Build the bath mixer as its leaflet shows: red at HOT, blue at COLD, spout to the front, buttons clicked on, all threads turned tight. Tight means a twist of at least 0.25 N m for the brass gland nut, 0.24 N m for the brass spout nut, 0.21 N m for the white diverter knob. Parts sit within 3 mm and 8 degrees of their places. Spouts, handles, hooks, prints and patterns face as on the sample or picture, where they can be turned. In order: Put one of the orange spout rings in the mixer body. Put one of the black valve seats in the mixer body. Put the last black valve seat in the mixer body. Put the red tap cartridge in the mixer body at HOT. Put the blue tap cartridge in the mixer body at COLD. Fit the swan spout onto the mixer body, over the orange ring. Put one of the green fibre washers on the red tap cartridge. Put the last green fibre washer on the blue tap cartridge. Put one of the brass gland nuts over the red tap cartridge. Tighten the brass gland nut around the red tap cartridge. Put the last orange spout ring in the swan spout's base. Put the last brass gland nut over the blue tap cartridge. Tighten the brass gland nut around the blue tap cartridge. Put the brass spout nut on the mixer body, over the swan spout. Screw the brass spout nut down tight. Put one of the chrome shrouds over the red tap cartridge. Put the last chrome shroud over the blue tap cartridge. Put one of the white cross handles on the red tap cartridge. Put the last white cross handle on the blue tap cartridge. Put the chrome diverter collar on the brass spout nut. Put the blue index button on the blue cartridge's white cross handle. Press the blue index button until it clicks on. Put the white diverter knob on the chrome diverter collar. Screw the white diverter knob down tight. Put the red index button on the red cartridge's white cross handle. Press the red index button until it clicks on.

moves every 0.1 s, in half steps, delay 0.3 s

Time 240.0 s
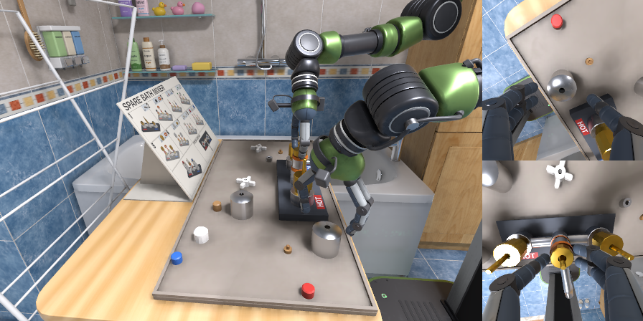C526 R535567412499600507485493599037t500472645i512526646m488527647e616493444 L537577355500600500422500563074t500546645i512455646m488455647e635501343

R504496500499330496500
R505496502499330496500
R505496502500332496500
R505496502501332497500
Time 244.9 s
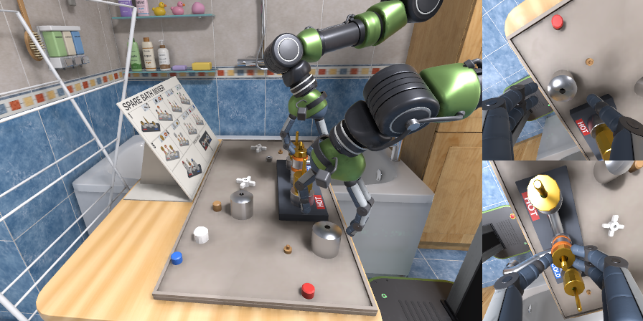C526 R536568412495600504413493549026t500478644i512521646m488521646e604486440 L537577354500600500422500563074t500546645i512455646m488455647e635501343

R499496503496670501500
R499496503497670503500
R499496503497668503500
R499496503498660505500
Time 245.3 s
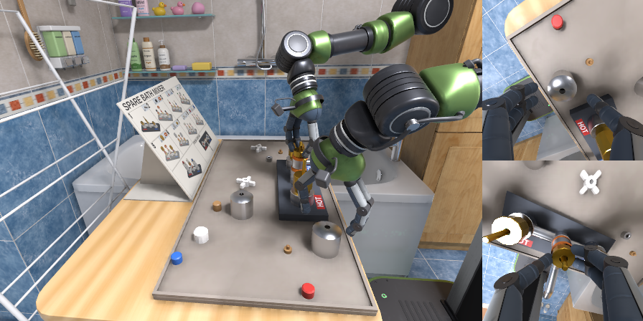C526 R535568412500600508482493598026t500478644i512520646m488521646e616493444 L537577354500600500422500563074t500546645i512455646m488455647e635501343

R501496502498652505500
R501496502498620507500
R501496502498578505500
hold
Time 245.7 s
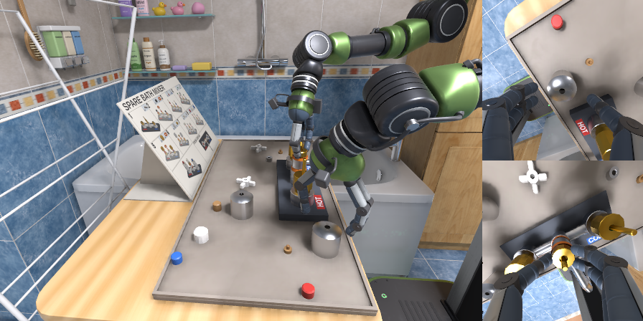C526 R535568412506600506563492578026t500478644i512520646m488521646e626497445 L537577354500600500422500563074t500546645i512455646m488455647e635501343

hold
hold
Rt500525490i500483493
Rt500523491i500484494m500482494
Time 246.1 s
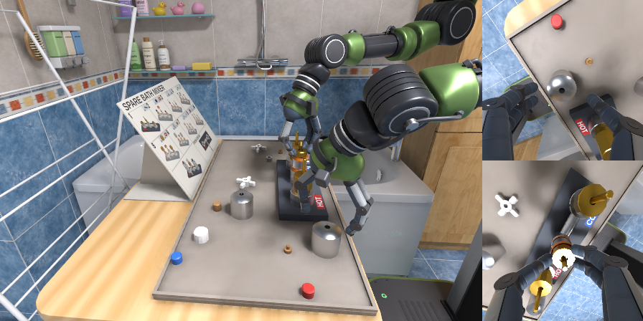C526 R535568412506600502589494545026t500478644i512520646m488521646e629497445 L537577355500600500422500563074t500546645i512455646m488455647e635501343

R500496500501496502500t500512496i500492497m500491497
R500496500501490502500t500499500i500500501m500500501
R502496499501474502500t500498500i500501500m500501500
R502496499498452501500t500497500i500502500m500502500
R503498501498420501500t500497499i500503499m500503499
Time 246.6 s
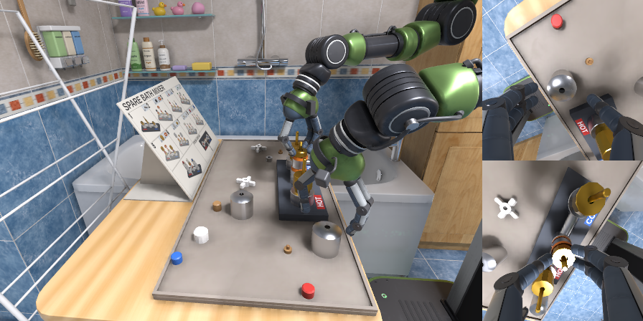C526 R535568412505600503589494544027t500478645i512521646m488522646e629497445 L537577355500600500422500563074t500546645i512455646m488455647e635501343

R503498501499388498500t500497500
R504500499500364500500t500499500i500502500
R504498499498346501500i500502500m500502500
R503498497496338501500
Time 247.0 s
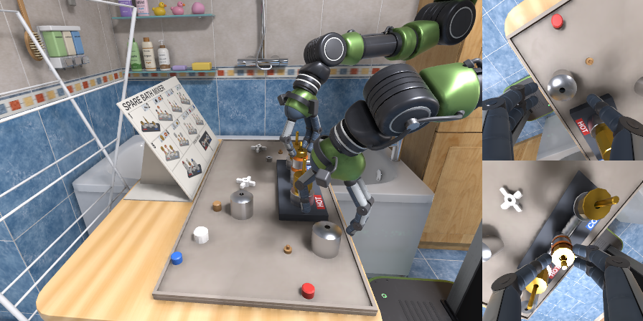C526 R535567412505600504575494566033t500474644i512524646m488524646e627497445 L538577355500600500422500563074t500546645i512455646m488455647e635501343

R502496499496332500500
R504496499496332500500i500501500
R504496499497330497500
R504496500497330497500
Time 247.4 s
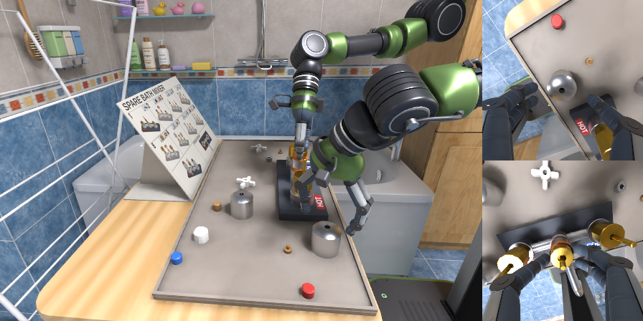C526 R535568412501600507507493600036t500473645i512526646m488526646e618493444 L537577355500600500422500563074t500546645i512455646m488455647e635501343

R504496500499330496500
R504496500499330496500
R505496502499332498500
R505496502499332498500
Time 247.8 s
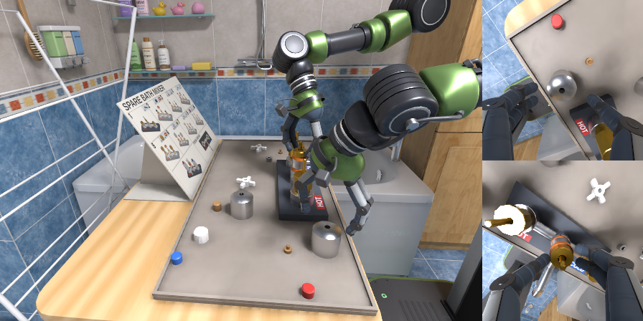C526 R535568412495600504427493568037t500473645i512527646m488526646e605486440 L537577355500600500422500563074t500546645i512455646m488455647e635501343

R505496502501332497500
R504496500501330497500
R503498503501330497500
R501498504501330497500t500499500
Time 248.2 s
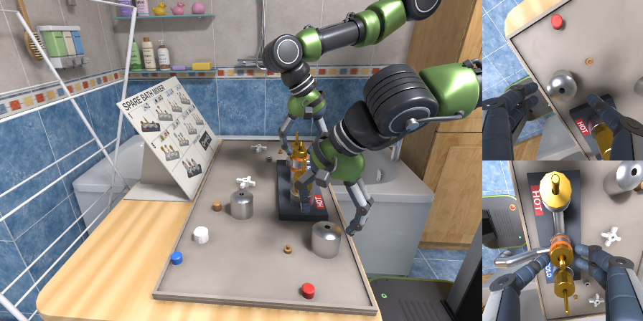C526 R535568412493600499401493487037t500473645i512527646m488526646e599482435 L537577355500600500422500563074t500546645i512455646m488455647e635501343

R501498504502330499500m500501500
R501498504502330499500
R503498503503330501500t500499501i500501501m500501501
R503498503503330501500
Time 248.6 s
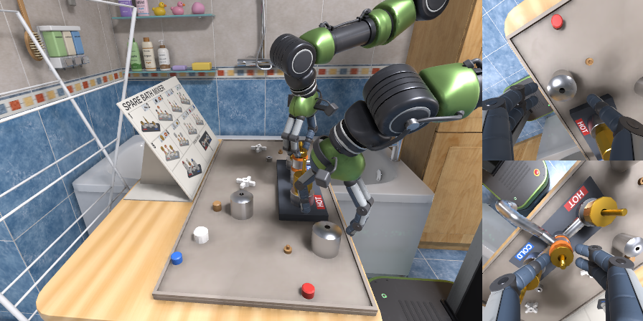C526 R535568412497600494447493415037t500472645i512527646m488526646e605485432 L537577355500600500422500563074t500546645i512455646m488455647e635501343

R501498504503332501500
R501496502503332501500
R501498502501332502500
R501498502501334502500
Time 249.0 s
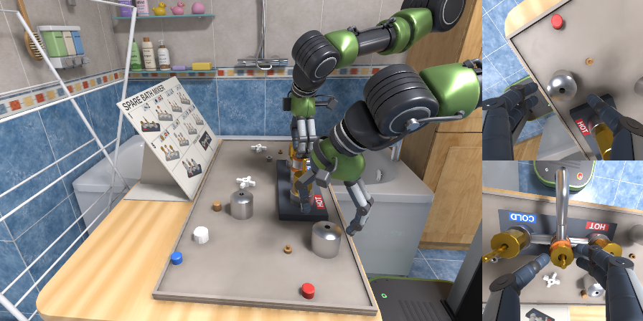C526 R535568412503600494532493406040t500471645i512528647m488528647e617492435 L537577355500600500422500563074t500546645i512455646m488455647e635501343

R501498502500342504500
R498496501498356505500
R498496501498396505500
hold
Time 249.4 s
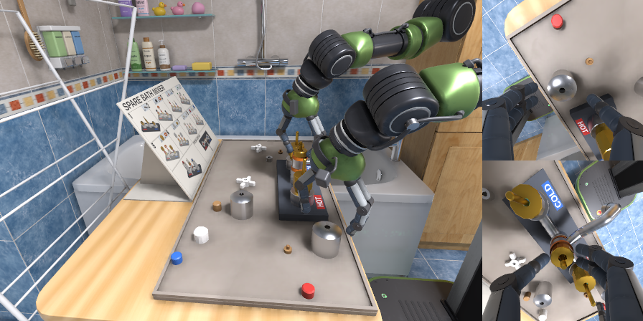C526 R535568412508600498593492464040t500471646i512528647m488528647e627496441 L537577355500600500422500563074t500546645i512455646m488455647e635501343

R499498503
hold
hold
hold
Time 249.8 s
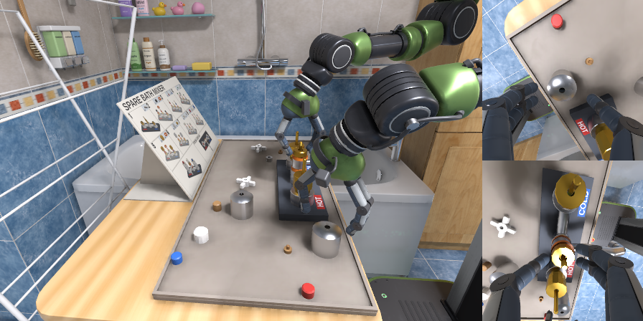C526 R535567412506600501598494517040t500471646i512528647m488528647e629497444 L537577355500600500422500563074t500546645i512455646m488455647e635501343

hold
hold
hold
R503500501
R505502502
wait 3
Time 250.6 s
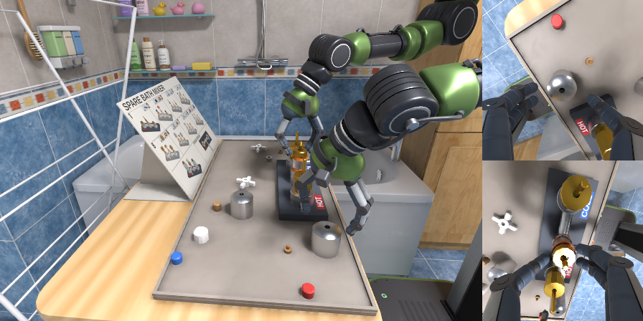C526 R535567412506600501598494519040t500471646i512528647m488528647e629497444 L537577355500600500422500563074t500546645i512455646m488455647e635501343

R503498501500510500500t500504500i500495500m500495500
R503498501500522500500t500505500i500494500
R503498501500546500500t500505500i500494500m500494500
R503498501500572500500t500505500i500495500m500495500
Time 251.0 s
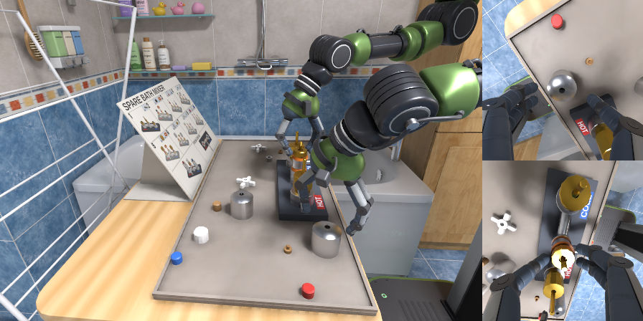C526 R535568412506600501598494518038t500472646i512527647m488527647e630497444 L537577355500600500422500563074t500546645i512455646m488455647e635501343

R503500501502606499500t500509497i500493498m500493498
R501500504503634501500t500519492i500487495m500487495
R501500504503654501500t500523490i500484494m500484494
R501498504503664503500t500521492i500486495m500486495
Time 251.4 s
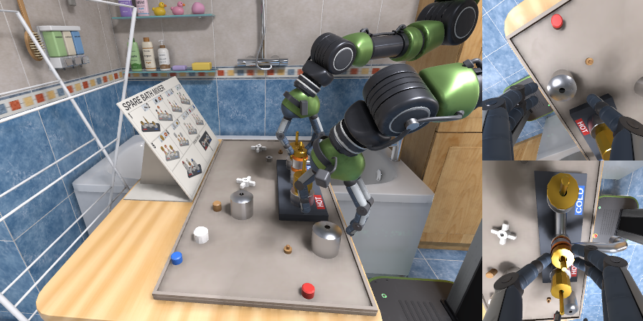C526 R535568412506600499599493487029t500476646i512521647m488522647e629497442 L537577355500600500422500563074t500546645i512455646m488455647e635501343

R503496503503666503500t500523491i500484494m500483494
R503496503503668503500i500483494m500482494
R503496503503668501500
R503496503502668499500
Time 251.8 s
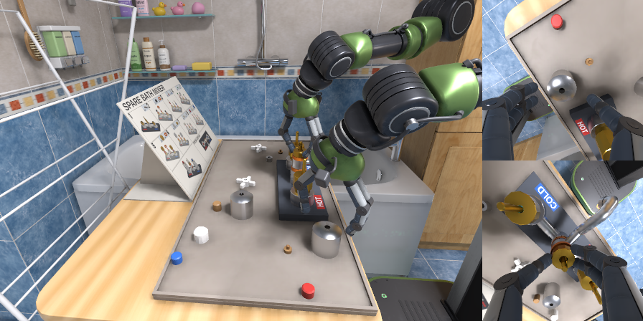C526 R535568412504600495559493420026t500477645i512520646m488521646e620493437 L537577355500600500422500563074t500546645i512455646m488455647e635501343

R503496503502668499500
R503496503504668499500
R503496503503668497500
R503496503501668497500
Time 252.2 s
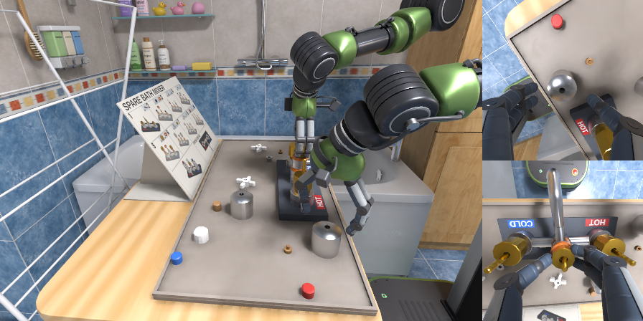C526 R535568412498600493476493403026t500478645i512520646m488521646e608487432 L537577355500600500422500563074t500546645i512455646m488455647e635501343

R503496503501668497500
R503496501499668498500
R503496501499668498500
R503498501499668498500
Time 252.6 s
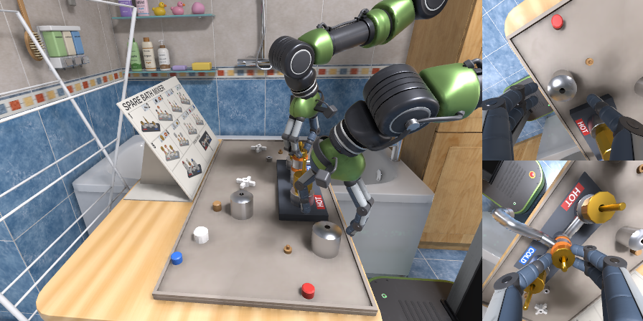C526 R536568412494600498411494456026t500478645i512520646m488521646e600482433 L537577354500600500422500563074t500546645i512455646m488455647e635501343

R503498501497668499500
R503498501498670501500
R503498501498670501500
R503498501498670501500
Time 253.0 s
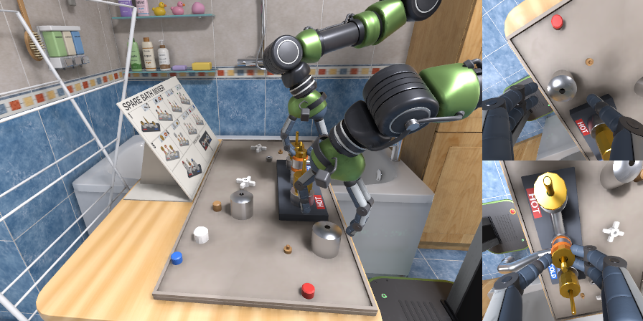C526 R535568412495600503408494539026t500478645i512520646m488521646e602484438 L537577354500600500422500563074t500546645i512455646m488455647e635501343

R501498502496670501500
R501498504496670501500
R501498504497670503500
R501498504497668503500
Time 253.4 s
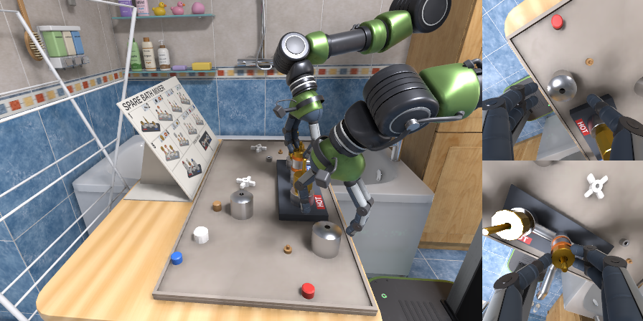C526 R535568412499600507471493595026t500477645i512520646m488520646e613491443 L537577354500600500422500563074t500546645i512455646m488455647e635501343

R501498504498662505500
R501498504498652505500t500522491i500485494m500484494
R501496502498620507500
R501496502498578505500
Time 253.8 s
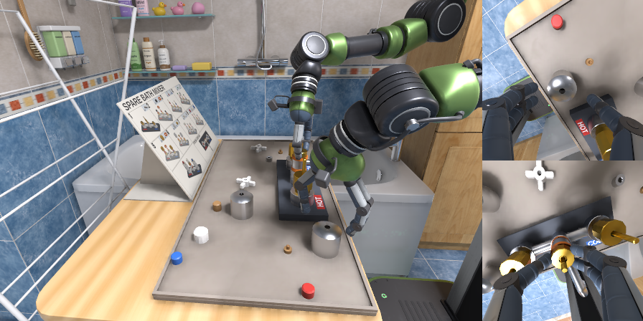C526 R535568412505600506554492584026t500477645i512519646m488520646e625496445 L537577354500600500422500563074t500546645i512455646m488455647e635501343

hold
hold
hold
hold
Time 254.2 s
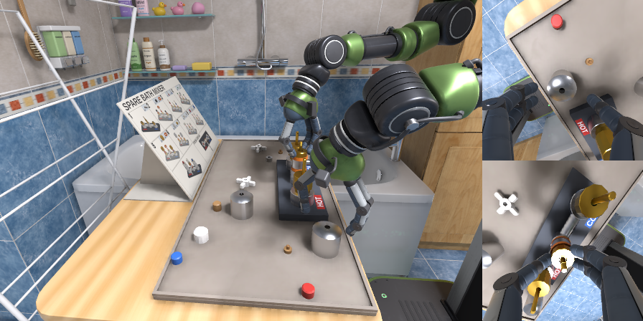C526 R535568412506600502589494546026t500477645i512519646m488520646e629497445 L537577355500600500422500563074t500546645i512455646m488455647e635501343

hold
R502496499501498502500
R502496499501494502500t500511497i500493498m500492498
R502496499501484502500t500499500i500500501m500500501
R502496499501464502500t500498500i500501500m500502500
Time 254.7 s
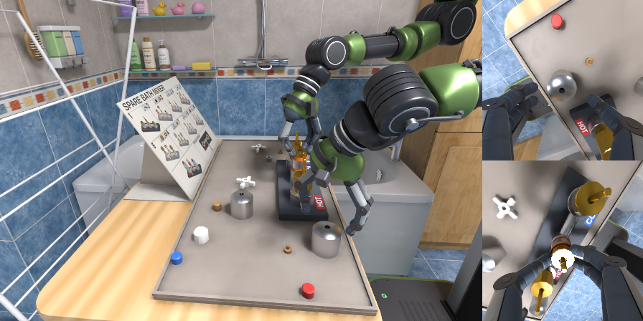C526 R535568412506600502590494544026t500477645i512519646m488520646e629497445 L537577355500600500422500563074t500546645i512455646m488455647e635501343

R503498501500440500500t500497500i500502500m500503500
R503500501500408500500t500497500i500503499m500504499
R503500501500380500500t500497500
R504500499498356501500i500503500
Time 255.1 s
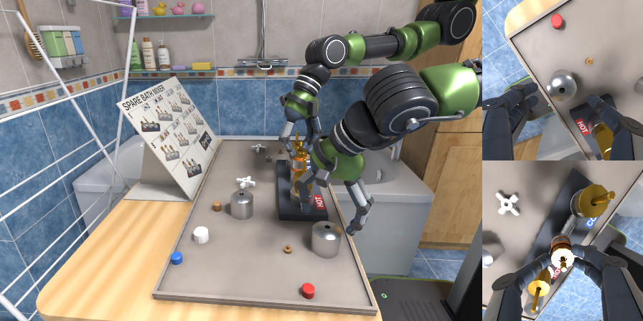C526 R535568412505600503583494556031t500474645i512522647m488522647e629497445 L538577355500600500422500563074t500546645i512455646m488455647e635501343

R504498499498342501500
R501496497496334500500i500501500
R501496497496332500500
R501496497496330500500t500501500i500502500m500502500
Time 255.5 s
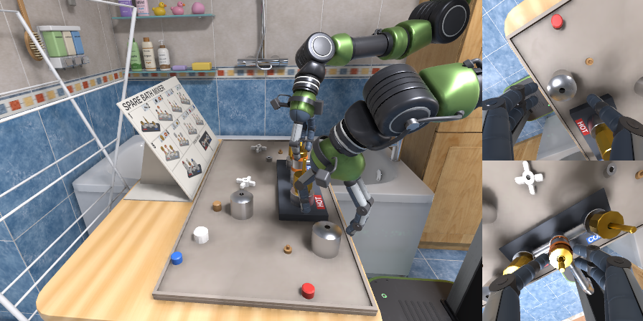C526 R536568412502600507530493595037t500471645i512524646m488525646e623495445 L537577355500600500422500563074t500546645i512455646m488455647e635501343

R504496499497330499500i500503500
R504496500499330496500
R506496500499332496500t500499500
R505496502499332496500t500499500
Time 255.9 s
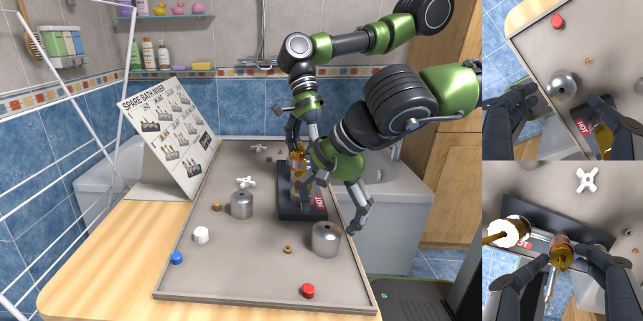C526 R535568412496600505446493584038t500471645i512526646m488527646e610490443 L537577355500600500422500563074t500546645i512455646m488455647e635501343

R505496502499332496500
R505496502501330497500
R505496502501330497500
R505496502501330497500
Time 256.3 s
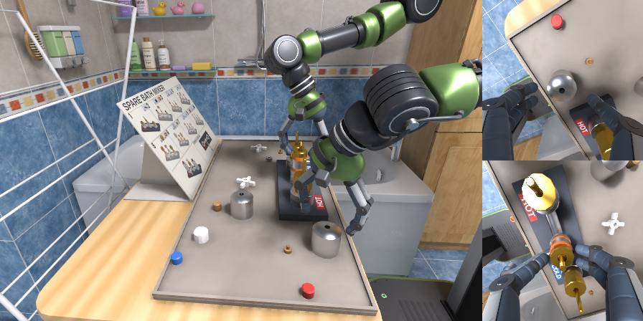C526 R535568412494600500401494511040t500471645i512528646m488527646e600483437 L537577355500600500422500563074t500546645i512455646m488455647e635501343

R503496501501330497500
R501496504502332499500
R501498504502332499500
R501498504502330499500
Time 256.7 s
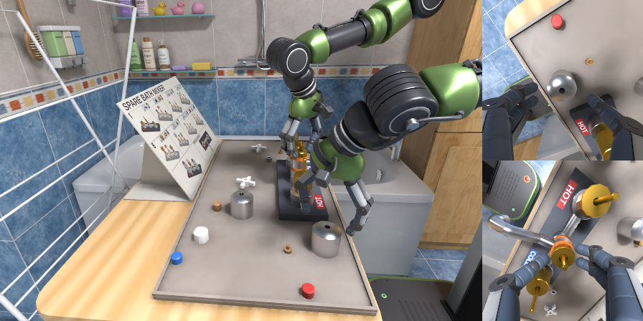C526 R535568412496600495428494431040t500471645i512528646m488527646e601483432 L537577355500600500422500563074t500546645i512455646m488455647e635501343

R501498504503330501500
R503498503503330501500
R501498504503330501500
R503498501501330502500
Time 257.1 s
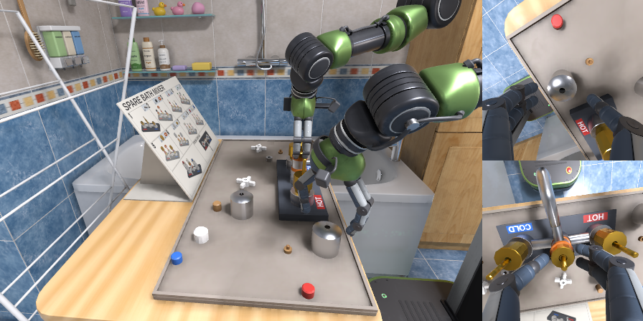C526 R535568412501600493508493401040t500471645i512528646m488527646e612489433 L537577355500600500422500563074t500546645i512455646m488455647e635501343

R501498502501332502500
R501496502499338503500
R499496503500346504500
R498496501498372505500
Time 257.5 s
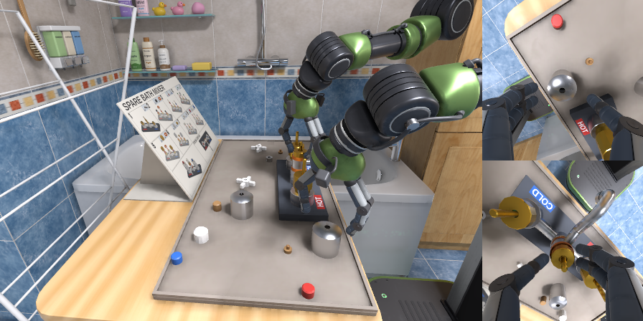C526 R535568412507600497582493444040t500471645i512528646m488527646e624495439 L538577355500600500422500563074t500546645i512455646m488455647e635501343

R496496501498414505500
R498498501500454504500
hold
hold
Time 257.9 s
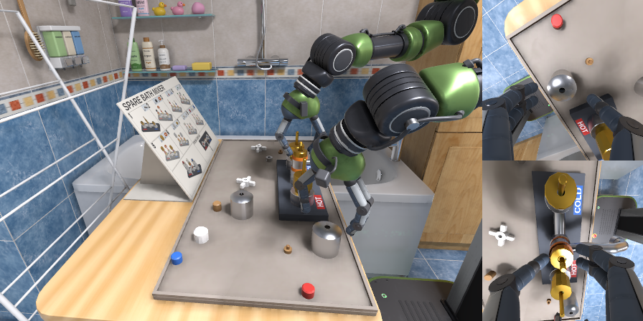C526 R535568412506600501599494511040t500471645i512528646m488527646e629497443 L537577355500600500422500563074t500546645i512455646m488455647e635501343

hold
hold
hold
R503498501500510500500t500504500i500496500m500496500
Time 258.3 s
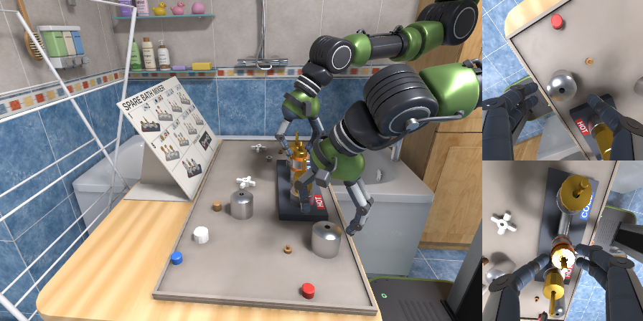C526 R535568412505600501598495519040t500471645i512528646m488527646e630497444 L537577355500600500422500563074t500546645i512455646m488455647e635501343

R503498501500524500500
R503498501500548500500t500504500i500496500m500496500
R503498501500572500500t500504500i500496500m500496500
R503498503500602500500t500504500i500496500m500496500
R501500504500626500500i500498500m500498500
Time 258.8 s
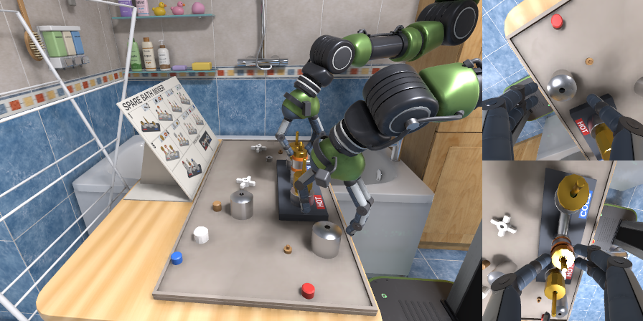C526 R535568412505600501599494510033t500474645i512524646m488524646e630497443 L537577355500600500422500563074t500546645i512455646m488455647e635501343

R501500504501644502500t500513495i500492497m500491497
R501500504503652501500t500523490i500485494m500484494
R503498503503654501500t500525489i500483494m500481493
R503496503503656501500t500525489i500482494m500481493
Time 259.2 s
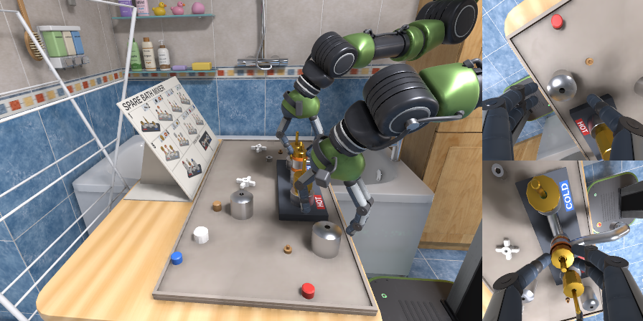C526 R535568412506600497589493454028t500476645i512521646m488522646e626496440 L537577355500600500422500563074t500546645i512455646m488455647e635501343

R503496503503656501500t500524490
R503496503504656500500m500480493
R503496503504654500500
R503496503504654499500
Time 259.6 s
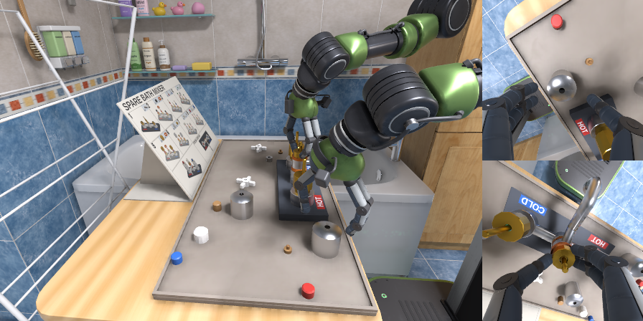C526 R535568412502600494528493404026t500478644i512520645m488521646e616491435 L537577355500600500422500563074t500546645i512455646m488455647e635501343

R503496503502654499500
R503496501502656499500
R503496501502656499500
R503496501499656498500
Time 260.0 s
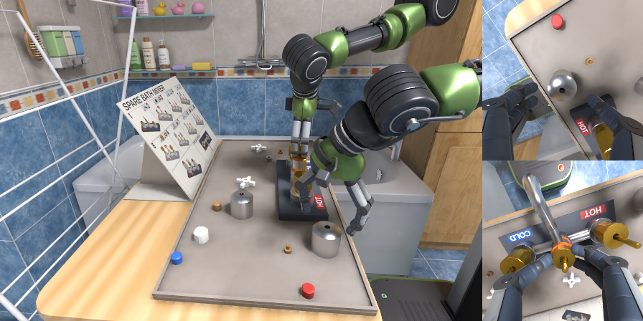C526 R536569412497600495451494413026t500478644i512520646m488521646e605484432 L537577354500600500422500563074t500546645i512455646m488455647e635501343

R503496501499656498500
R503496501499652498500
R503496503499638498500
R503496503499622498500
